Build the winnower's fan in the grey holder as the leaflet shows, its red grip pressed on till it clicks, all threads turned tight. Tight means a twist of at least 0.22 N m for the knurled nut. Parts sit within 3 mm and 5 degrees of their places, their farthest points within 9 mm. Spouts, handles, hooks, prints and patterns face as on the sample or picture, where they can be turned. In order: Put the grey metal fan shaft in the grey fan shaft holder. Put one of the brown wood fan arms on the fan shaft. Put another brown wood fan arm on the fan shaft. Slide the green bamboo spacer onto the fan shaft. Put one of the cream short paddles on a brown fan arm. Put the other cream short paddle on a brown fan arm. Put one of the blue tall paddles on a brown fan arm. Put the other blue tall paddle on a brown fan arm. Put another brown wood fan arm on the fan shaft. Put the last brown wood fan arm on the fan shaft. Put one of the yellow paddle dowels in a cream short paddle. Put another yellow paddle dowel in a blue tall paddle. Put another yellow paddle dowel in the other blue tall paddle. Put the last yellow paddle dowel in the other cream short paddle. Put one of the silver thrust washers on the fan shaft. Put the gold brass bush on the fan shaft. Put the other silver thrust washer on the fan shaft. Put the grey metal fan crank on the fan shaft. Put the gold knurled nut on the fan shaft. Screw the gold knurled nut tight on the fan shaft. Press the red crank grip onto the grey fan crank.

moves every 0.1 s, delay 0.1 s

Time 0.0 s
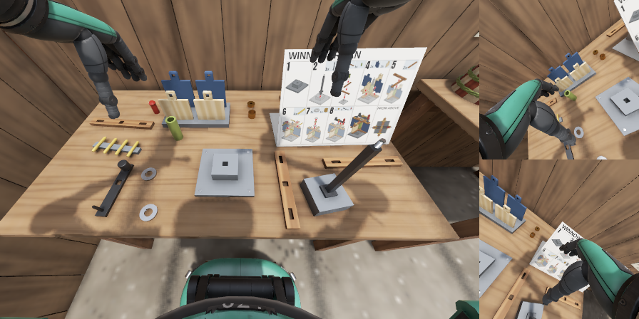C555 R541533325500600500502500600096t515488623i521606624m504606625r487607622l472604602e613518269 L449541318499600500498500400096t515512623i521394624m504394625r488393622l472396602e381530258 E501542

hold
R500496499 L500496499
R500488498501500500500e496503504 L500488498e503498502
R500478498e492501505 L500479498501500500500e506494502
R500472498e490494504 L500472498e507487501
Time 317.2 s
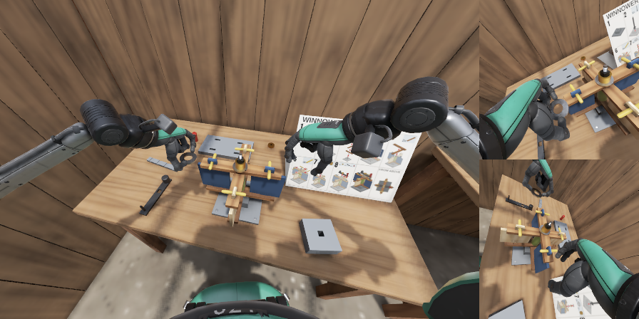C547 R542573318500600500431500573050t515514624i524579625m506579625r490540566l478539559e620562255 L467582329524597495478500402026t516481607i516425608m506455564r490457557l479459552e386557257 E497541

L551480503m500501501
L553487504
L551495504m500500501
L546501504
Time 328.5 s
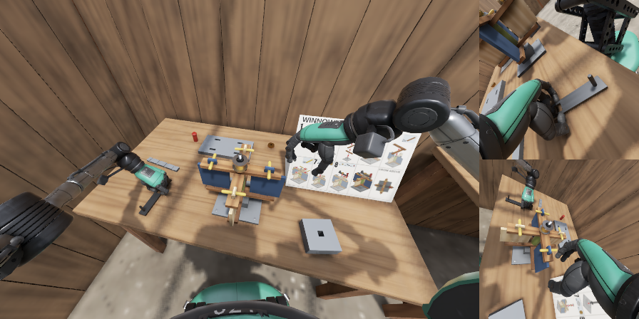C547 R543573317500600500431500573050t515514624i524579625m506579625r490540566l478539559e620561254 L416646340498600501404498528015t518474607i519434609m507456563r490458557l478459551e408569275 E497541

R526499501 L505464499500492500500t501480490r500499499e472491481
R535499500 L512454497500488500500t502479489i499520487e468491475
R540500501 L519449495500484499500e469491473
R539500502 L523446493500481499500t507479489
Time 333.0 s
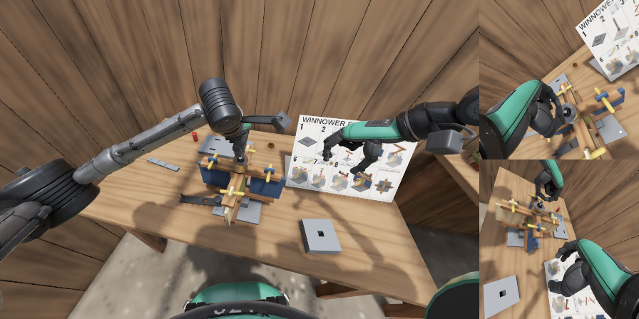C547 R567573319500600500431500573050t515514624i524579625m506579625r490540566l478539559e622564239 L502579333499600499477499403000t518460607i519449608m507456569r490459561l479460555e420560287 E497541

L500494500
L500489500t500499498i501501498
L499485500
L495484500
L485487499
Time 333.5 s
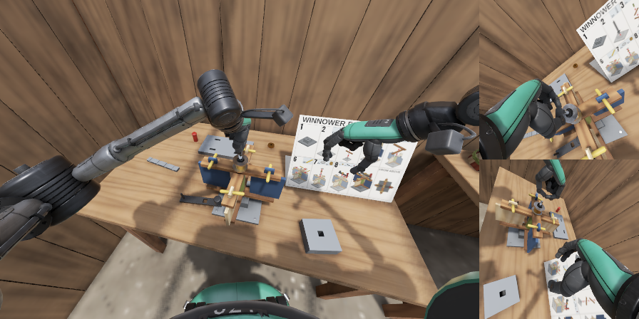C547 R567573319500600500431500573050t515514624i524579625m506579625r490540566l478539559e622564239 L502576333499600499477499403000t518461606i520449607m507456569r490459561l479460555e421558288 E497541

L475492498
L467495498t500498500
L465495499
L472495500i500502500
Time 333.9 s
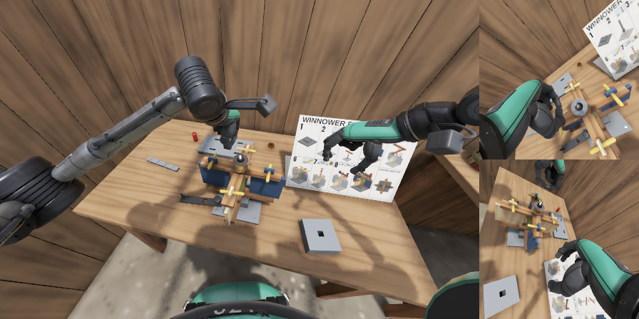C547 R567573319500600500431500573050t515514624i524579625m506579625r490540566l478539559e622564239 L493572332499600500477499403000t518461605i520449607m507456569r490459561l479460555e414557285 E497541

L483497500
L492498500
L498499500
hold
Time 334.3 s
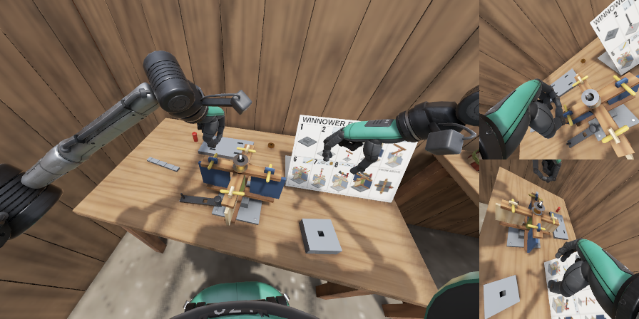C547 R567573319500600500431500573050t515514624i524579625m506579625r490540566l478539559e622564239 L485570332499600500477500403000t517461606i520449608m507456569r490459561l479460555e408557281 E497541

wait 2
Lt500502503i499496506m499501504
Lt500515514i498479517m499500521r500500501
Lt499534518i499460518m498475548r500500502l500500502
Lt498543513i503456509m500449550
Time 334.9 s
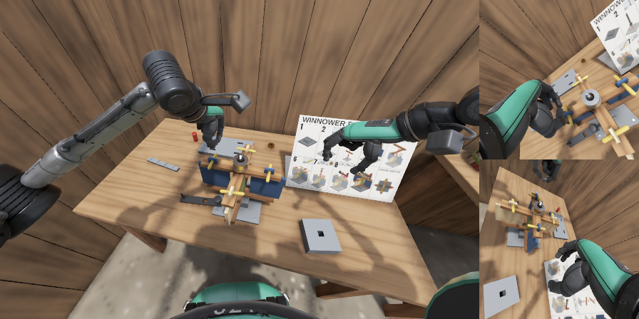C547 R567573319500600500431500573050t515514624i524579625m506579625r490540566l478539559e622564239 L485570332499600500477499403000t517465612i518442617m506458576r490459561l479460555e408557281 E497541

Lt498534503i505472499m501441530r500500502
Li505487498r500500502l500500502
Lt499508498i503494498m501482499
Li501497499r499500502
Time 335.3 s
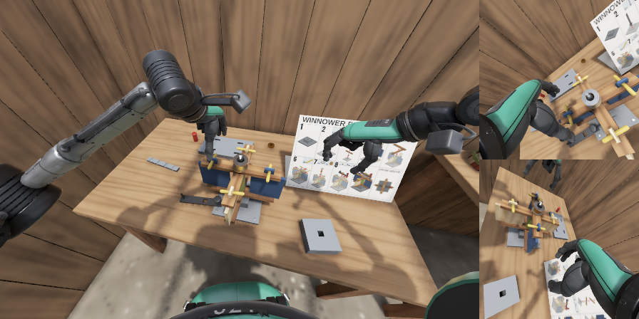C547 R567573319500600500431500573050t515514624i524579625m506579625r490540566l478539559e622564239 L485570332499600500477499403095t515509624i523398625m506400626r490459564l478460557e408557281 E497541

Li500498500l500500501
Lr500501501
Li500499500r500501501l500501501
Lt500494501i500504501m500503500l501501501
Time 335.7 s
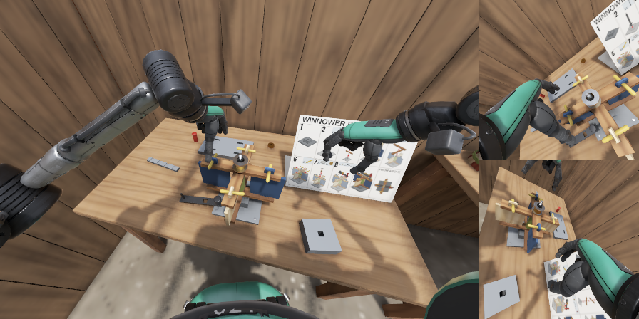C547 R567573319500600500431500573050t515514624i524579625m506579625r490540566l478539559e622564239 L485570332499600500477499403096t515512623i524394624m506394625r490460566l478460559e408557281 E497541

L497503500500501500500t500488501i500511501m500508500
L493506500500502500500t500484501i500514501m500513501
L484511498500504500500t500487501i500511500m500513501
L475515496500507500500t500487500i500511500m500512500e472501476
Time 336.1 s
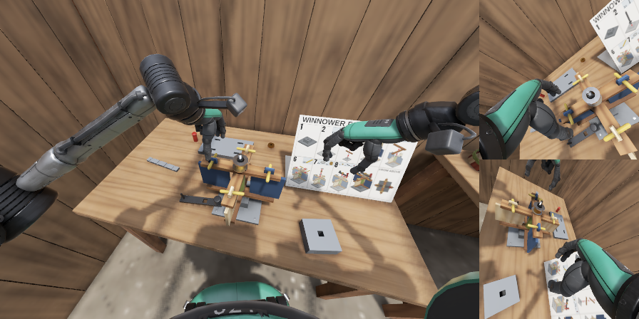C547 R567573319500600500431500573050t515514624i524579625m506579625r490540566l478539559e622564239 L483572332499600500475499403078t515498624i524407626m506404625r490460566l479461560e406558280 E497541

L463519493500511500500t500488500i500511500m500512500
L455520489500514500500t500489500i500511500m500512500
L452523487500516500500t500490500i500511500m500512500
L452525487500518499500t500491500i500511500m500512500
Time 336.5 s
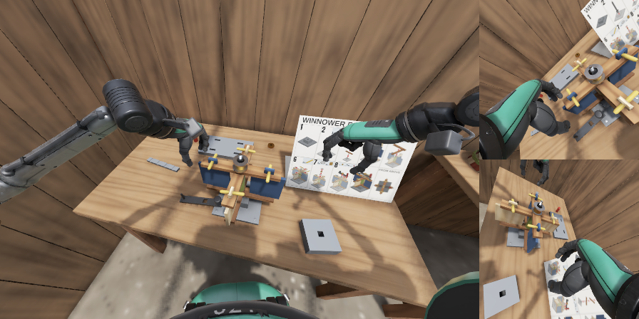C547 R567573319500600500431500573050t515514624i524579625m506579625r490540566l478539559e622564239 L468580329499600500460499408049t515484625i524421626m506420626r490460566l479461560e392558267 E497541

L456531489500518499500t501496499i500503499m500503499
L460536491500518500500t501501500i500502500m500501500
L468543496500519500500t500498500i500502500m500503500
L476548501500519500500t501489498i500507499m500507499r500500499l500500499
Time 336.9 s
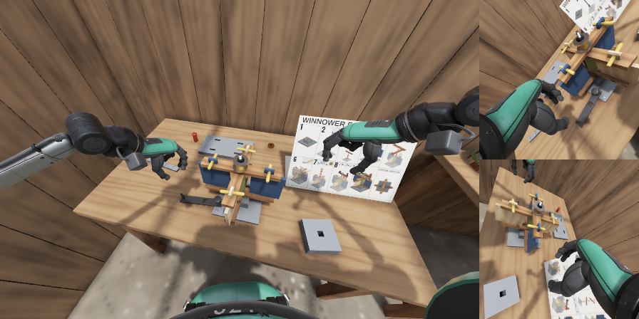C546 R567573319500600500431500573050t515514624i524579625m506579625r490540566l478539559e622564239 L451593324499600500438499422037t515479624i524428625m506426625r490460566l479461560e380552246 E497541

L485552507500517500500t500499500i500501500m500501500r500499500l500501500
L494552512500516500500t500497500i500502500m500502500l501500500
L499546514500514500500t499503501i500499501m500500501l500500501
L501539513501511500500e512518515
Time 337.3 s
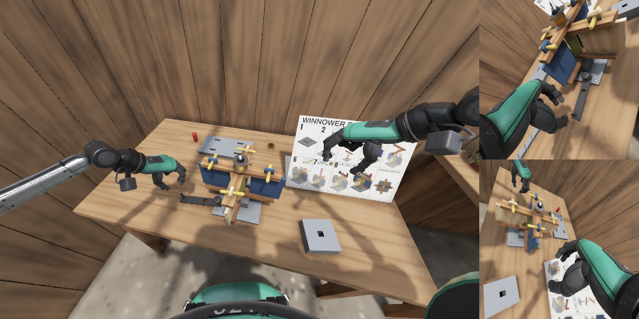C547 R567573319500600500431500573050t515514624i524579625m506579625r490540566l478539559e622564239 L445614328500600500421500439028t515474624i524432625m506431625r490459566l479461560e380556244 E497541

L500527509501508500500i500499500
L498516505t500501500
L498507502500502500500r500501500
L499503500
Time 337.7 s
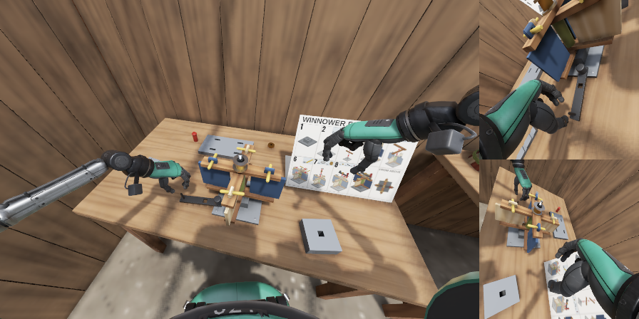C547 R567573319500600500431500573050t515514624i524579625m506579625r490540566l478539559e622564239 L445624331500600500416500446030t515475624i524431625m506431626r490459566l478461560e384562248 E497541

hold
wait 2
L499503500
L499508499
L499515499
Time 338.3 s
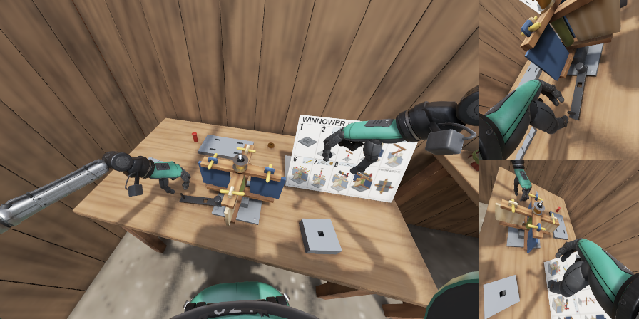C547 R567573319500600500431500573050t515514624i524579625m506579625r490540566l478539559e622564239 L444625331500600500415500447030t515476624i524431625m506431626r490460566l478461560e384562249 E497541

L499519499501500501500
L500522499
L500522499
L500517499
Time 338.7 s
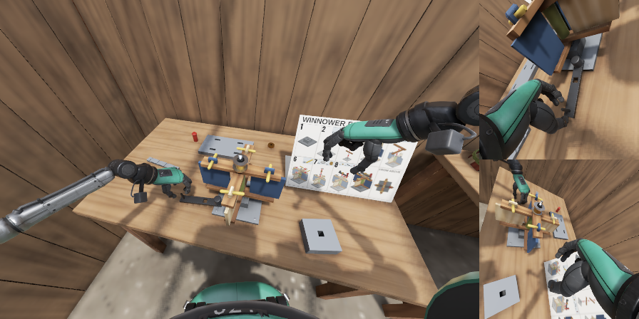C547 R567573319500600500431500573050t515514624i524579625m506579625r490540566l478539559e622564239 L444633331499600501415500447030t515476624i524431625m506431626r490460566l478461560e386565248 E497541

L499510500
L500505500
hold
hold
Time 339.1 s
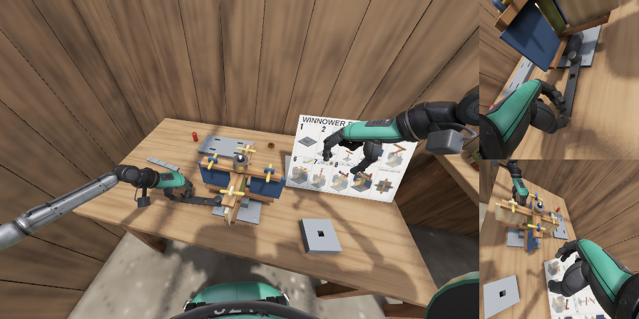C547 R567573319500600500431500573050t515514624i524579625m506579625r490540566l478539559e622564239 L444637331499600501415500447030t515476624i524431625m506431626r490460566l478461560e387567248 E497541

hold
Lt500495500i500505500m500506500
hold
Lt500495500i500505500m500506499
Lt500496500i500505500m500506499
Lt500496500i500505500m500505500
